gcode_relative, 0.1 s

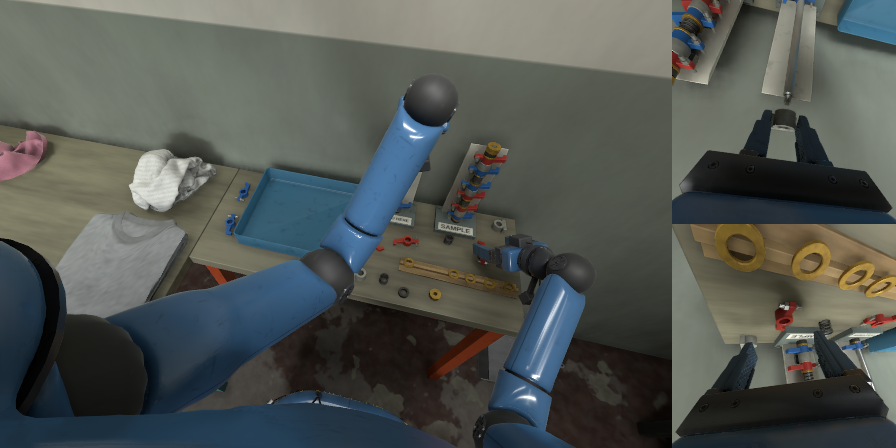R 600 -276 59, 63 31 -71, -44 90 0, 80. L 692 -22 320, 71 0 -71, 0 100 0, 35. Base. Camera 100 17 756, 56 13 -82, 23 -97 0

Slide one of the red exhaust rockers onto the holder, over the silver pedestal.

T1 G91 G1 X0.5 Y-1.5 Z0.7 A0.0 B0.1 C6.9 S83.8
T2 G91 G1 X0.0 Y0.0 Z0.0 A0.0 B0.0 C0.0 S26.9
